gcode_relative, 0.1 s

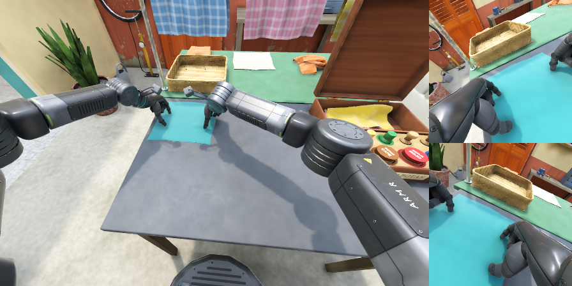R 665 92 815, -1 27 -96, 100 0 -1, 41, tips 15 8 124, 15 85 125, 6 44 74, -10 40 66, -21 39 60. L 670 266 815, -1 -27 -96, -100 0 1, 41, tips 15 -8 124, 15 -85 125, 6 -43 74, -10 -40 66, -21 -39 59. Base. Head 5 42. Camera 141 9 1285, 64 6 -76, 9 -100 -1

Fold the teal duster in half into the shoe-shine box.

T1 G91 G1 X0.0 Y0.0 Z0.0 A0.0 B0.0 C0.0 S30.7
T1 M100 (thumb) 0.0 5.0 0.0
T1 M100 (index) 0.0 -5.2 0.0
T2 G91 G1 X0.6 Y0.9 Z0.1 A0.0 B0.0 C0.0 S31.3
T2 M100 (thumb) 0.0 -5.8 0.0
T2 M100 (index) 1.0 6.2 0.0
